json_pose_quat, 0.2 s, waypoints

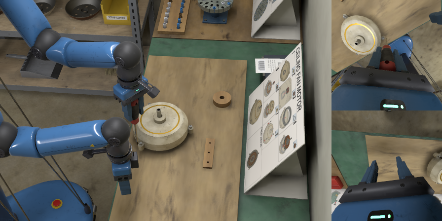R 490 -230 139, 0 0 -100, -15 99 0, 52. L 507 -30 215, -2 -5 -100, -72 -69 4, 33. Base. Camera 717 -1154 1436, -7 68 -73, 100 4 -6
{"right": {"position": [0.490, -0.230, 0.139], "rotation": [0.001, 0.074, -0.997, 0.001], "gripper": 0.052}, "left": {"position": [0.507, -0.030, 0.215], "rotation": [0.024, 0.919, -0.394, 0.002], "gripper": 0.033}, "base": [0.000, 0.000, 0.000]}

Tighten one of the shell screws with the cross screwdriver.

{"right": {"rotation": [0.001, 0.075, -0.997, 0.001]}, "left": {"position": [0.509, -0.024, 0.209], "rotation": [0.005, 0.929, -0.370, -0.002], "gripper": 0.000}}
